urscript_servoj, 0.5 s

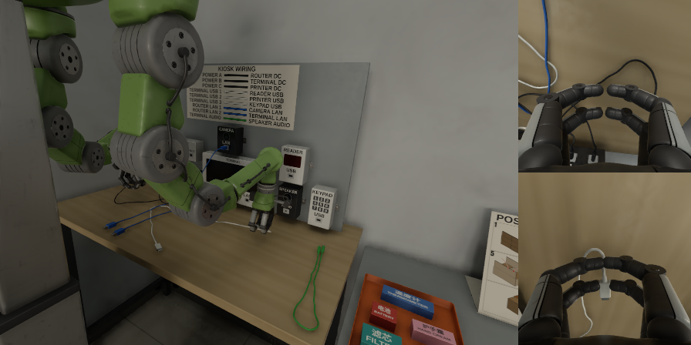R joints 5 -9 37 77 134 133 -62, 468 -219 894, 0 4 -100, -99 -16 -1, 0, tips 18 -7 130, 18 5 131, -18 14 130, -18 -14 130. L joints 31 -20 60 64 136 127 24, 423 398 923, 4 1 -100, -17 99 0, 3, tips 19 10 131, 18 -9 130, -18 -10 130, -18 9 131. Torso joints 813. Base. Camera -247 -581 1336, 85 46 -28, 49 -87 6
servoj([0.0859, -0.1612, 0.6460, 1.3488, 2.3333, 2.3207, -1.0858]) # right
rq_move(255) # right
set_thumb([0.018, -0.007, 0.130]) # right
set_index([0.018, 0.005, 0.131]) # right
set_middle([-0.018, 0.014, 0.130]) # right
set_ring([-0.018, -0.014, 0.130]) # right
servoj([0.5414, -0.3421, 1.0455, 1.1118, 2.3742, 2.2142, 0.4209]) # left
rq_move(248) # left
set_thumb([0.019, 0.010, 0.131]) # left
set_index([0.018, -0.009, 0.130]) # left
set_middle([-0.018, -0.010, 0.130]) # left
set_ring([-0.018, 0.009, 0.131]) # left
set_torso([0.813])
set_base([0.000, 0.000, 0.0000])

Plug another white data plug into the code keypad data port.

servoj([0.2503, -0.0311, 0.5192, 1.3565, 2.3389, 2.3005, -0.3446]) # right
set_thumb([0.019, 0.012, 0.114]) # right
set_index([0.018, -0.025, 0.103]) # right
set_middle([-0.018, -0.017, 0.106]) # right
set_ring([-0.018, 0.017, 0.106]) # right
set_index([0.018, -0.009, 0.131]) # left
set_middle([-0.018, -0.009, 0.131]) # left
set_ring([-0.018, 0.010, 0.131]) # left
